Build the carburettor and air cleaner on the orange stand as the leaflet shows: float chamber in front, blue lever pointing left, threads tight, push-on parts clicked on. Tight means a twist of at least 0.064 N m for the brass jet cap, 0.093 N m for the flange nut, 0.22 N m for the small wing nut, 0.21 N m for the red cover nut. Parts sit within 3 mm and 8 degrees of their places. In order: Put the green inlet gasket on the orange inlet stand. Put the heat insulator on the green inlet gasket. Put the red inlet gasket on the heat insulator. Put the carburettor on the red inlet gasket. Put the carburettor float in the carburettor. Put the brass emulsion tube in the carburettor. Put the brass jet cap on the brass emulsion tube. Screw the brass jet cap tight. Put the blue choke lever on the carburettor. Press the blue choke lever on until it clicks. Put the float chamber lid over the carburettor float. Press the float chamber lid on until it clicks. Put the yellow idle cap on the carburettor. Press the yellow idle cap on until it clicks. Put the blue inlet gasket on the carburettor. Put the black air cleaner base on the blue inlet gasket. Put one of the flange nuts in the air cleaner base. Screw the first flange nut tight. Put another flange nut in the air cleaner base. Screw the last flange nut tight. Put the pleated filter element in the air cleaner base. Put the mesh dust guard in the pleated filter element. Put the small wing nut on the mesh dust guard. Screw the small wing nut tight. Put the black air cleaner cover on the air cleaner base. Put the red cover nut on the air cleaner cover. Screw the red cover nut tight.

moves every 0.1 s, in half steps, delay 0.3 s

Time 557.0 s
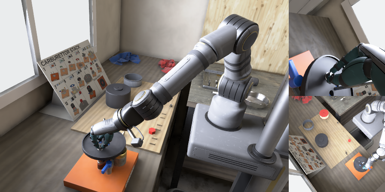C529 R480614370488598518401487503000t510530606i514547606m505538562e570528395

R498516505m500500497
hold
Ri502490497
R498510505t503509497i501495498m500499499
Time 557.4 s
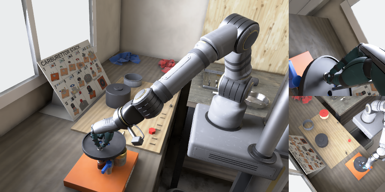C529 R480614370488598517401487503000t510530606i513546606m506538559e570528395

R497506503t503500499i500503500m499499502
Rt503493499i499509499m499499504
R497504503t502493499i498511499
R499504503i498513500
Rt501497500i498513501
Ri499506501m500499500
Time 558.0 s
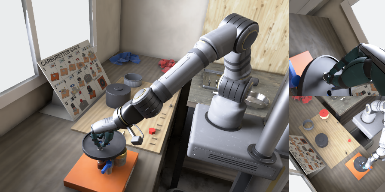C529 R480614371489598518401488503000t511529605i514545605m505538561e570528395

Rm500499500
Ri500498500
R499500503500500494500
R497502503499500487500
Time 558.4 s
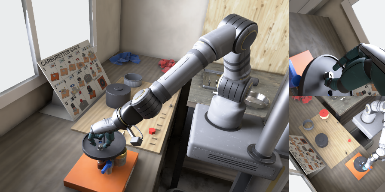C529 R480615371489598518401488503011t512524605i513557605m505537563e570528395

R495506504499500481500
R495508504498500479500
hold
R498504501498500490500
hold
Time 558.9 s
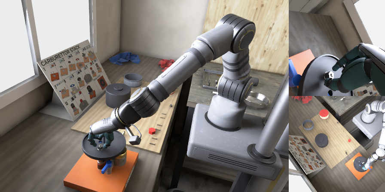C529 R480615371494598518400493503010t513523605i513556605m505536562e568529396

R501500502
R501498502500500500500
hold
hold
